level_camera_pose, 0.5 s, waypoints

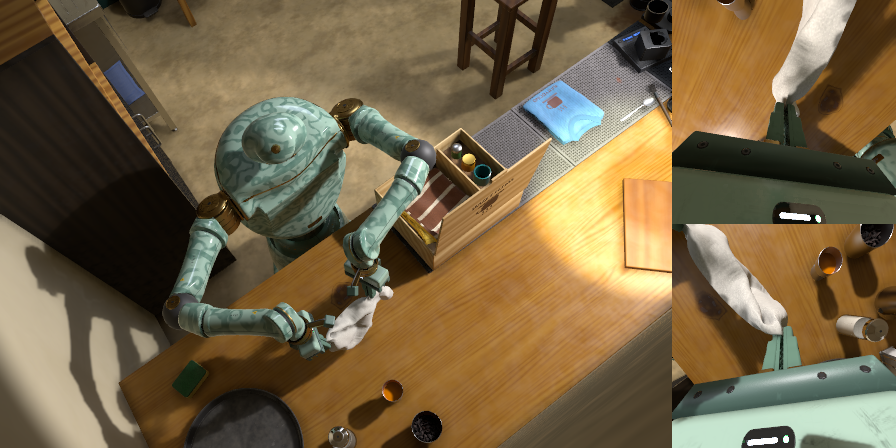R -243 1428 355, 32 95 -3, 35 -14 -93, 2. L -122 1443 496, 1 97 -23, -82 14 55, 3. Base. Camera 1650, -13 89 44, 99 15 0
R439857339532595497535486407002 L469861374501597477418514555003 B500500500

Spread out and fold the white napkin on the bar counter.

R442846347532595495555477420000 L479849377499595469436523573006
